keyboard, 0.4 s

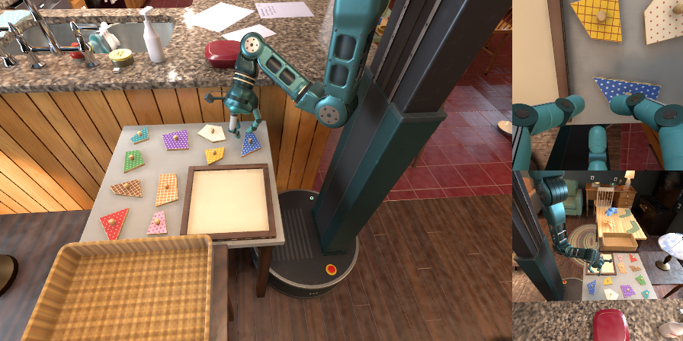R -38 545 615, -2 100 2, 45 -1 89, 30, tips 0 -24 153, 20 12 152, -20 12 152. Base. Camera 1414, 1 77 63, 100 -2 0

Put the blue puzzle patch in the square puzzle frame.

> d10 f20 w23 i1 e8 j3
